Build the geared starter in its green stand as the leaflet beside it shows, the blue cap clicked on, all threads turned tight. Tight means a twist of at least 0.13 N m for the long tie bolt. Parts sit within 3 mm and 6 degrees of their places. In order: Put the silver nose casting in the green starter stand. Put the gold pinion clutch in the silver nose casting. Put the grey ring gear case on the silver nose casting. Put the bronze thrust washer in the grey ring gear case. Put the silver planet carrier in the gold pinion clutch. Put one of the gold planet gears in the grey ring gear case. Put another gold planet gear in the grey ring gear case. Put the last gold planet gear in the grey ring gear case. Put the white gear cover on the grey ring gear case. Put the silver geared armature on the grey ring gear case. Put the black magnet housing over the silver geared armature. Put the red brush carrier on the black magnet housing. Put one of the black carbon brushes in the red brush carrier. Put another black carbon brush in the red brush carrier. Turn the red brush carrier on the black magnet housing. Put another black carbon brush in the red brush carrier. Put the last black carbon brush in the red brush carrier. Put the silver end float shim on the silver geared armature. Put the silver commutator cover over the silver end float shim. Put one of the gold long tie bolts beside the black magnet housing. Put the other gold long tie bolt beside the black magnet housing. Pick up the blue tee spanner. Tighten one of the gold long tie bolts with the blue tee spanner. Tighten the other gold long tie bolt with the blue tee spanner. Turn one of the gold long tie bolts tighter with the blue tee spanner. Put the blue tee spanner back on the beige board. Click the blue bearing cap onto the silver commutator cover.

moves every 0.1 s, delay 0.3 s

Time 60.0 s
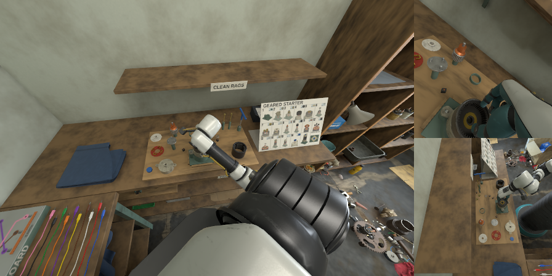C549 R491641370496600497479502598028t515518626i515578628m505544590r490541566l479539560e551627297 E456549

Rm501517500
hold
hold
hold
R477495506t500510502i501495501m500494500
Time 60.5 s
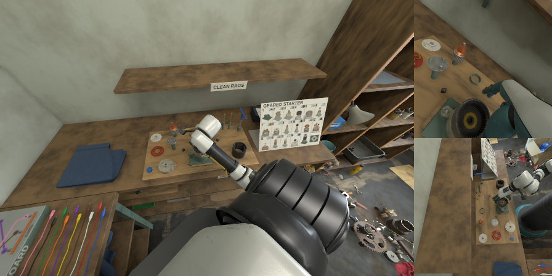C549 R491641370496600497479502598096t515488623i523604625m506606625r490541566l479539560e551627297 E456549

R455492513501500499500t500516502i501488501m500488500
R440494516t500514501m500488500
R441499516501499497500t500503500m500490500
R443505516t500502500i500501499m500495500
R447509515502500498500i500499499m500497500
R450515514t500503500i500501500l500500499
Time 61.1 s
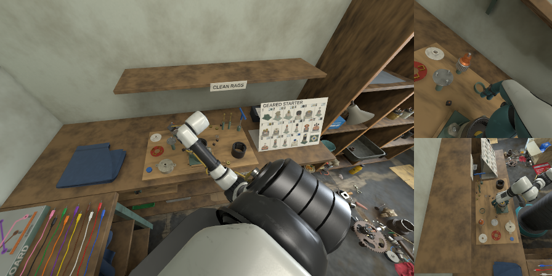C549 R477639374496600498479501598077t515502625i524592627m506596625r490541566l479539560e527630296 E456549

R453517513502500499500t501514500i499494501m500493500r500500498l500500498
R469512508t500503500i500497500m500497500r500499500l500500499
Rt500511499i499491499m500493499r500500498l500501498
R500499499t499493499i500502499m500504500r500500501l500500501
hold
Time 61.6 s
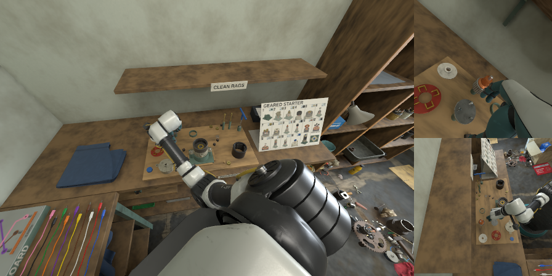C549 R449646382500600499478501598063t515510625i524589626m506587625r490540565l479539559e497623297 E456549

Rt500491500r500500502
hold
R500499499
R501499499
hold
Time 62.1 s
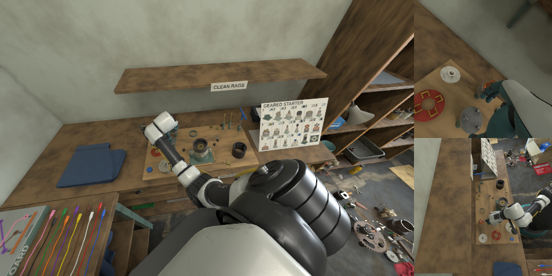C549 R448647383500600500478500598070t515505624i523590625m506590625r490540566l479539559e497623296 E456549

hold
hold
R500509498
R500519498
R501522497
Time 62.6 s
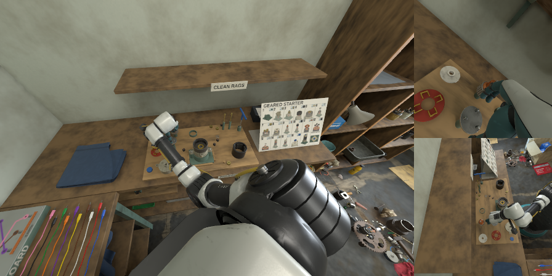C549 R448647383500600500478500598072t515503625i524590625m506590625r490540566l479539560e497623296 E456549

R500515498
R500508499
hold
R500498499
hold
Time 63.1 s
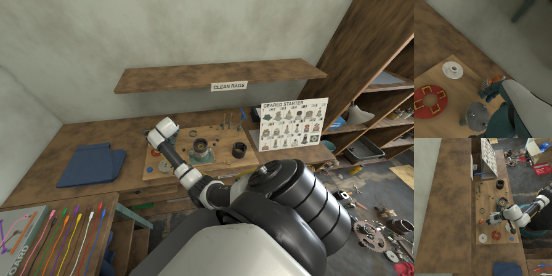C549 R448655382500600500478500598072t515503625i524590625m506590625r490540566l479539560e499624295 E456549

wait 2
Rt500505500i500494500m500495500
hold
Ri500495500m500495500
Rt500504500i500495500m500495500
Rt500504500i500495500m500495500
Rt500504500i500495500m500495500
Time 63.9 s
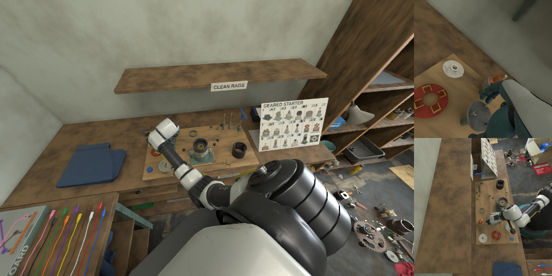C549 R448655382500600500478500598063t515507625i523585625m506586625r490540566l479539560e499625295 E456549

Rt500504500i500495500m500495500
Rt500504500i500495500m500495500
Rt500499500i500501500m500495500
Rt500503500i500499500m500499500
Rt500509500i500496500m500497499r500500498l500501498
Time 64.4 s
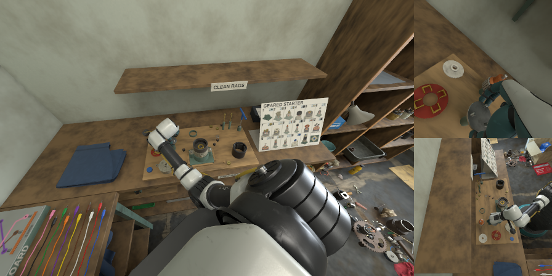C549 R448655382500600500478500598052t515511625i524579625m506579626r490540566l479539560e499625295 E456549

Rt501515498i499493499m500494498r500500497l501500497
R500497498t501515498i499493499m500493498l501500497
R500489498t501516498i499491499m500492498r500500497l501501497
R500480499r500500497l501500498
R499473499r500500497l500500498
R500471499m500492498r500500497l500500498
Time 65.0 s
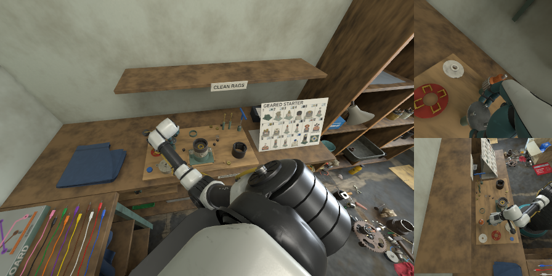C549 R448655382500600500478500598049t515513624i523578625m506577625r490540563l479539557e499625295 E456549

R500464498
R503457498r500501497l500501498
R514455494
R528457490
R540464485r499501499l500501499
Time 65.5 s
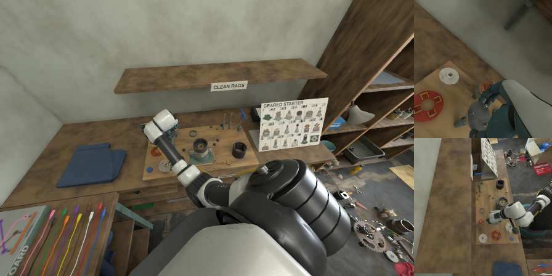C549 R448641382500600500478500598049t515513625i524577626m506577625r491540559l479540553e497623297 E456549

R547470483
R551478482
R553486482r500501499
R553496482
R552505482
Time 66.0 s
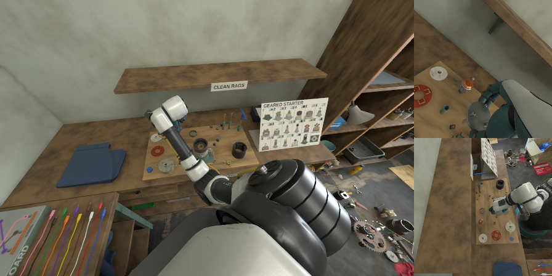C549 R465624377499600500478499598049t515513625i524577626m506577625r490542557l478541551e503624300 E456549

R541515484
R528520488
R513515493
hold
hold
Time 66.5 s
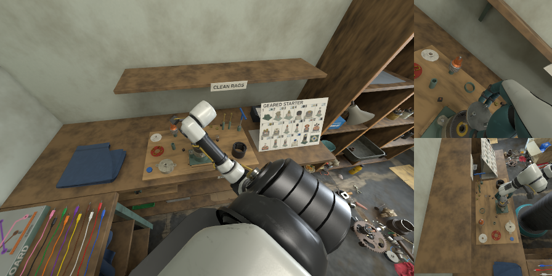C549 R489626369500600500478500598049t515513625i524577626m506577625r490542556l478541551e537627302 E456549

hold
hold
hold
R500499500499499501500
R500500501498499502500
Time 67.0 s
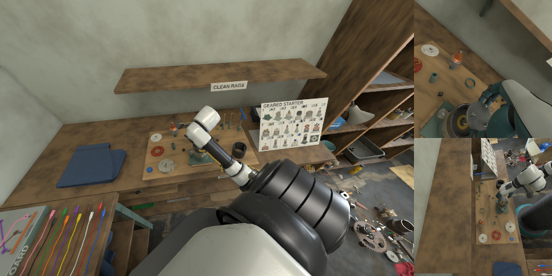C549 R491629368500600500478500598049t515513625i524577626m506577625r490542556l478541551e546627300 E456549

R500504501
R499508500
R499510499
R499510499
R499510499
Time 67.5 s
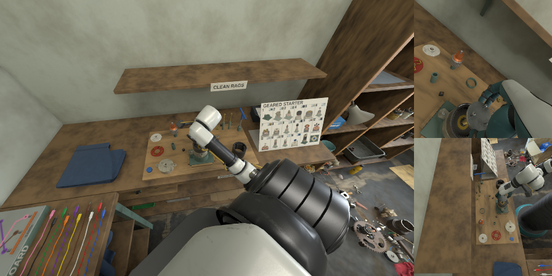C549 R491631369498600498477501597049t515513625i524577626m506577625r490542556l478541551e549625302 E456549

R499510499
R499510499
R499510499
R499510499
R499509499
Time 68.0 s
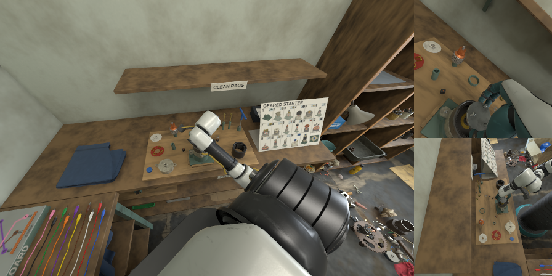C549 R491637369498600498477502597049t515513625i524577626m506577625r490542556l478541551e549626298 E456549

R499505499
R499501499
hold
hold
hold
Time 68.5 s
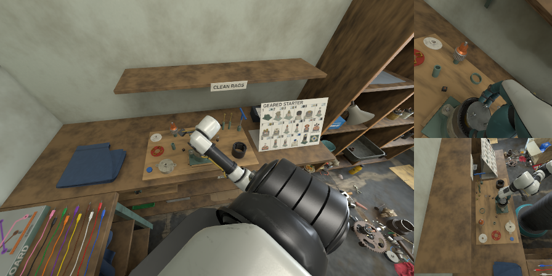C549 R491642369498600498477501597049t515513625i524577626m506577625r490542556l478541551e549628295 E456549

hold
hold
R498497499
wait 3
R499499499t500512499i500494499m500494499
Rt500504500i500498500m500498500
Rt500499500i500501500m500501500
Rt500497500i500503500m500503500
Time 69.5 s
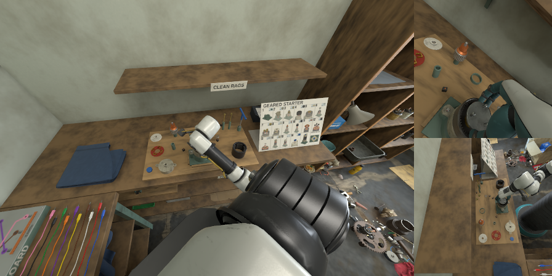C549 R491641369498600498477501597049t515513625i524577626m506577625r490542556l478541551e549628295 E456549

Rt500496500i500504500m500504500
Rt500498500i500505500m500505500r500499502l500499502
Ri500503500r500499504l501497503
Rt500501500l500498505
R499498500r500499506
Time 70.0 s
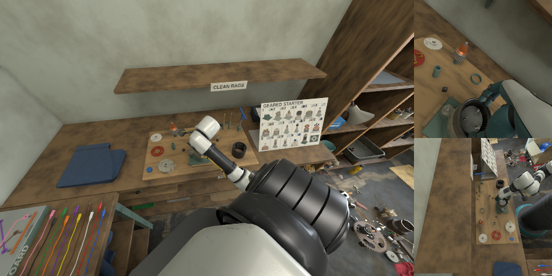C549 R491641369498600498477501597057t515509625i524581626m506581626r490542556l478541551e549628295 E456549

R500491499l500500502
R500484499r500499505l501500502
R499480499r500500502
R499482500r500500502l501500502
R499487499l500500502
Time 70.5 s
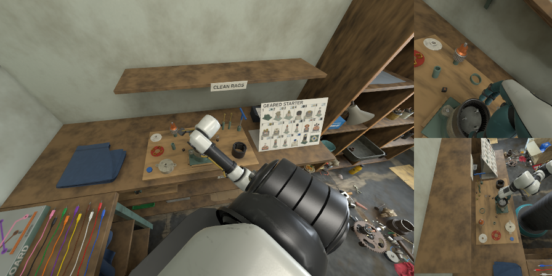C549 R491640369498600498477501597058t515510625i524583626m506583626r490540564l478539557e549628296 E456549

R499494499
hold
hold
hold
Ri499501500m500499500
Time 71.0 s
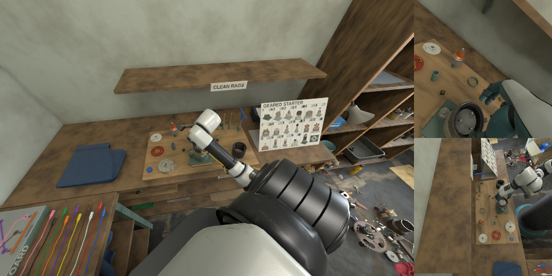C549 R491634369498600498477501597058t515510625i524583626m506583626r490540566l479539559e549626300 E456549

Rt500495501i498507501m499489496
Rt500487500i495515500m499470480
Rt500482499i494518499m500465462
Rt500484497i493514497m501475460
Rt500490498i496507498
hold
Rm500499494
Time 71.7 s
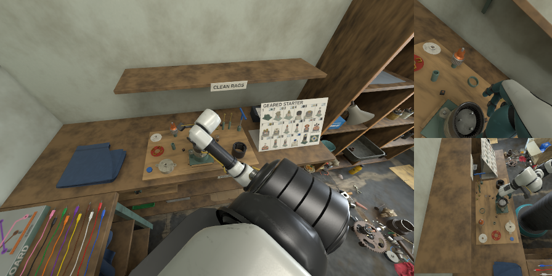C549 R491634369498600498477501597067t515492624i517603625m505546588r490540566l479539560e549626300 E456549

Rm500500495
R501501510501497499500t500512502i500489502
R505505528502493497500m500501499
R510509543502490495500t500514501i500486501
R511512548503489494500t500510500i500489500
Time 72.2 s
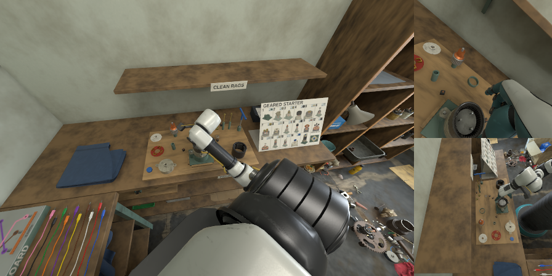C549 R491634370498600499476501597067t515490624i515602625m506543574r490540566l479539560e550625301 E456549

R511514548503488494500t500509500i500490500
R510516546503489494500t500510500i500490500
R510517545504489495500t500510500i500490500
R509519544504489495500t500509500i500489500
R510521543504489495500t500508500i500495500
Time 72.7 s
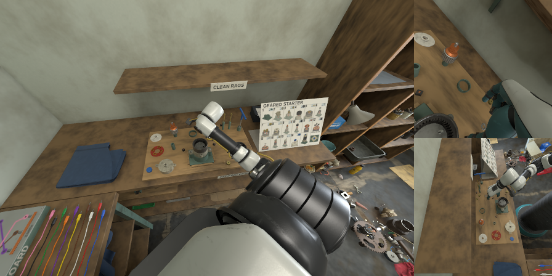C549 R496640390507600502460501592042t515507625i515584626m506544574r490540566l479539560e554618310 E456549

R509523541504490495500t500501499i500495499
R510524540504490495500t501515497i501481496m500500498r500500498l500500498
R509525538504490496500t500503499i500495499m500500499r500500499l501500500
R508525536504491496500t501516497i501487497m500500498r500500498l501500499
R507525534504492496500t500496501i499509502m500500501r500500501l500500501
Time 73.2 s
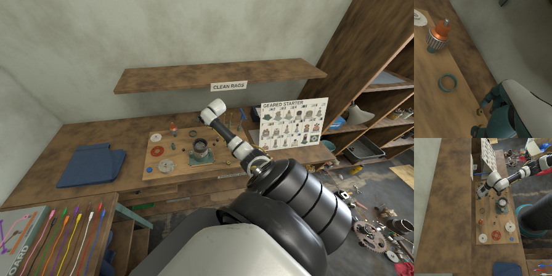C549 R502652413515598509444501583024t515519624i515571625m506544574r490540566l479539559e547615318 E456549

R506521528504493496500i499509502l500500501
R503513516503495498500
hold
hold
hold
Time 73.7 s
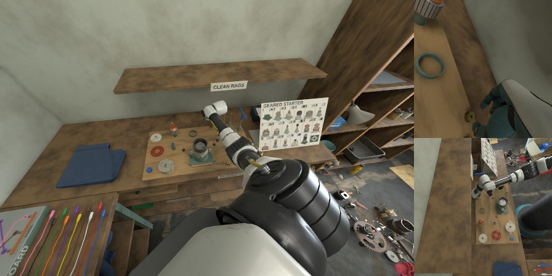C549 R506664430519597516433501575018t515524624i515570626m506544574r490540566l479539559e532609327 E456549

hold
hold
R500497498
hold
R501497497
hold
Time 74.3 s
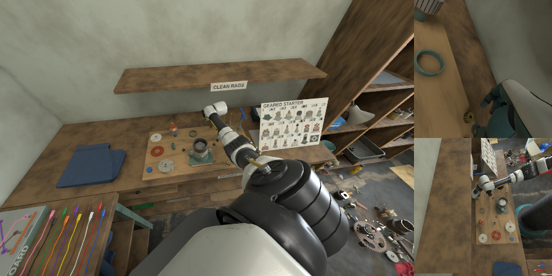C549 R506665431519597518432500574021t515522624i515571626m506544574r490540566l479539560e531608328 E456549

R500498498
hold
R500504498
R501513497
R501517497
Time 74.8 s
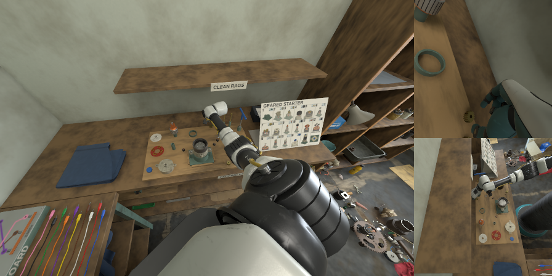C549 R506665431519597518432500574021t515522624i515571626m506544574r490540566l479539560e531608328 E456549

R500515497
R500508498
R500502498
R500498498500500500500
hold
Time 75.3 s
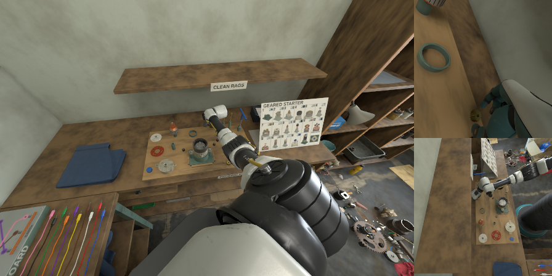C549 R506671430519597518433500574021t515522624i515571626m506544574r490540566l479539560e529608328 E456549

hold
Rt500505500i500494500
hold
Rt500505500i500493499
Rt500504500i501493499
Rt500504500
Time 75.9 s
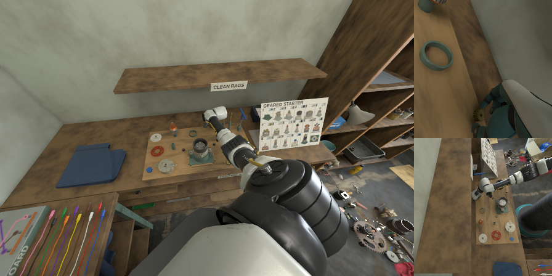C549 R506672430519597517432500574017t515524624i515568626m506544574r490540566l479539560e528607328 E456549

Rt500504500i500496500
Rt500502499i500499499
Rt500506498i500494498m500500498r500500498l500501498
R500494498500499500500i501494498m500500497r500500497l501500497
R500483493500494500500t500506499m500500497r500500497l501500497
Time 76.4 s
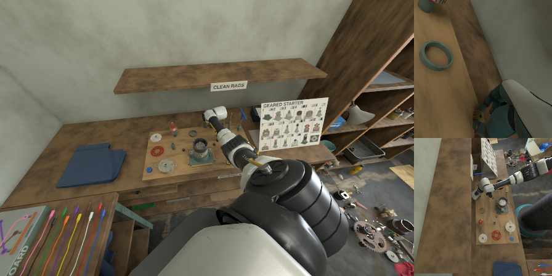C549 R506672430519597517432500574009t515529624i515562625m506544574r490540566l479539560e528607328 E456549

R499471485500488500500m500500497r500500497l501500498
R497465473500478500500m500500497r500500497l500500498
R495465463500470500500i501494499m500500497r500500497l500500498
R494465456500463500500
R493465452499459500500m500500497r500501498l500501498
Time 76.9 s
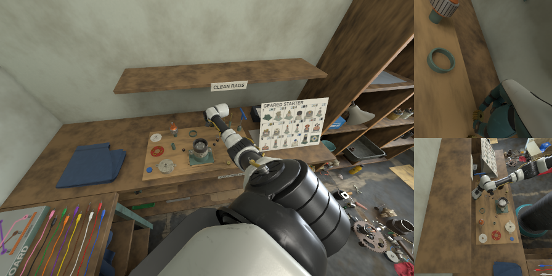C549 R506665427517597519425500566009t515529624i516562625m506544570r490540562l479539556e534609326 E456549

R493466452499458500500
R492469451499457501500
R492473452499458501500t501506498i500494498m500500498r499501499l500501499
R493476453498458500500
R493479453499458500500
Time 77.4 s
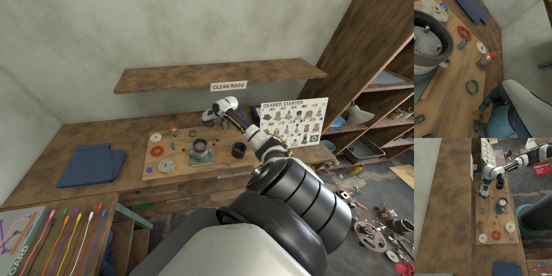C549 R502648403501596527400501499009t515529624i516562625m506544566r491541559l479540553e563602323 E456549

R493483453499457500500r500501499
R493486452499457500500
R492488454498458500500
R493497460498463500500
R493507467499469500500
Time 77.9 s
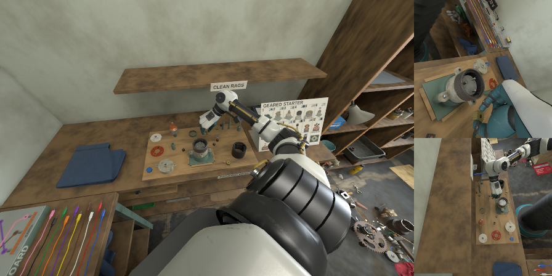C549 R498639380483597520426501433009t515529624i515561625m506544564r490542558l478541552e568595325 E456549

R496510479499480500500
R498504490
hold
hold
R499499499
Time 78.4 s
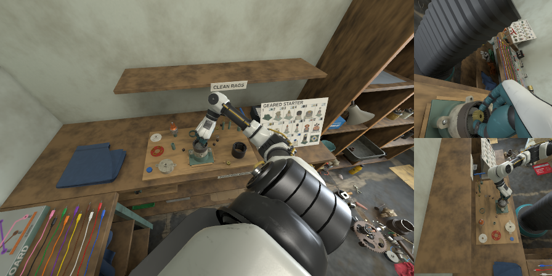C549 R496641366477597510462500407009t515529624i515561625m506544564r490542558l478541552e562601324 E456549

hold
R500499498500500501500
R501500497500500503500
R501502497
R500504498
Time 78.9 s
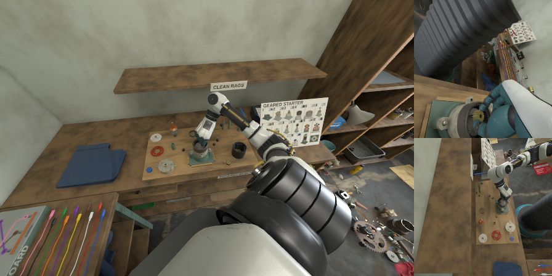C549 R495641366477597509462500407009t515529624i515561625m506544564r490542558l478541552e561602324 E456549

R499506499
R499507499
R500504499501500500500
hold
hold
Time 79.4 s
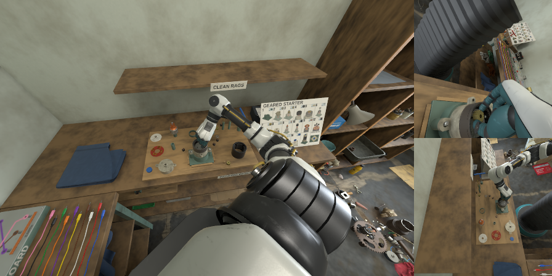C549 R496643365474596509462499407009t515529624i515561625m506544564r490542558l478541552e563602324 E456549

hold
hold
hold
R499499500
hold
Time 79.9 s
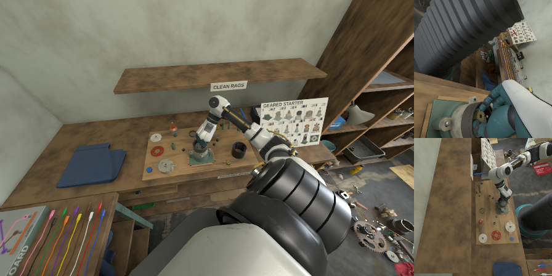C549 R496644365474596510462499407009t515529624i515561625m506544564r490542558l478541552e563602323 E456549

hold
hold
Rt500503500i501496499
Rt500501500i500499500
R500496499t500499500i500501500
R500489499
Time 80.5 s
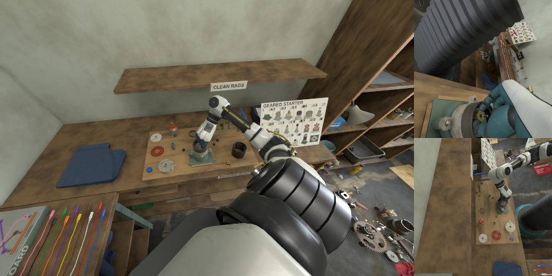C549 R496644366474596510462499407009t515529624i515562625m506544564r490542558l478541552e563603323 E456549

R500483499
R499480499
R499482499t500501500i500502500m500500502r500500502l500500502
Rr500500504l500500503
Rt500500501i500502500m500499507r500499504l500500503
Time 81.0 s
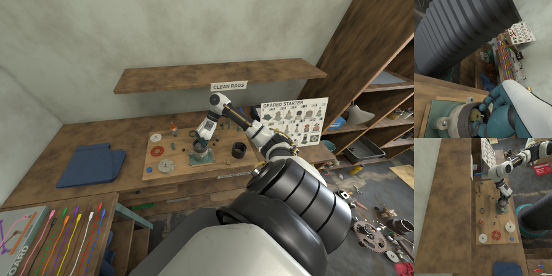C549 R496639366474596510462500407010t515528624i516563625m506544564r490542558l478541552e564600325 E456549

Rm500500505r500500503l500500503
Rt500499500m500501504r500500502l501498503
Rt500496500i500504500m500500502r500500502l501498503
Rm500499503r500500502l501499503
Ri499503500m500500502
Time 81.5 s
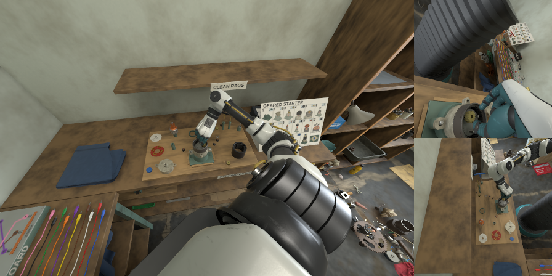C549 R496637366474596510462499407011t515528625i516565625m507544571r490542563l478540557e565598325 E456549

Rm500500502r500499501l500500501
Rr500499501
R500503500
R500509501r500499501
R500511501
R499510500
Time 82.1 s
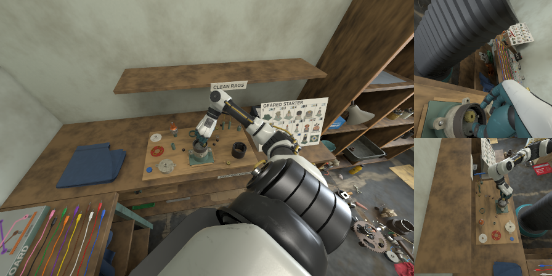C549 R496637366474596510462499407017t515524625i515569625m507543574r490541565l479539560e565598325 E456549

R499508499500500500500
R500507499
R500504499
hold
Rt501498500
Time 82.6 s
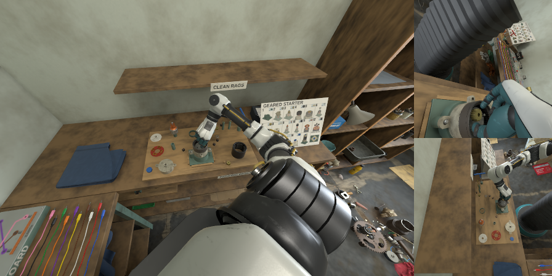C549 R496643366474596510462499407017t515524625i515569625m507543574r490540566l479539560e563601324 E456549

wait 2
Rt501504500i500495500
hold
Ri500495500
Rt500503500i500495500
Rt500503500i501495500
Rt500499500i500499500
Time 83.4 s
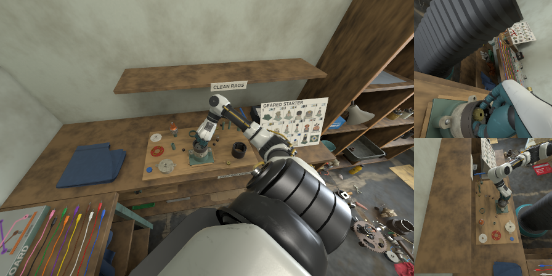C549 R496644366474596510462499407012t515528624i515566625m507543574r490540566l479539560e562602324 E456549

Rt501504499i501495498m500500499r500500499l500500499
Rt501507498i501493498m500500497r500500497l501500497
R500497499501500501500i501494498
R500493499503500504500t501508498i501494498m500500497r500500497l501500497
R500490498504500506500m500500497r500500497
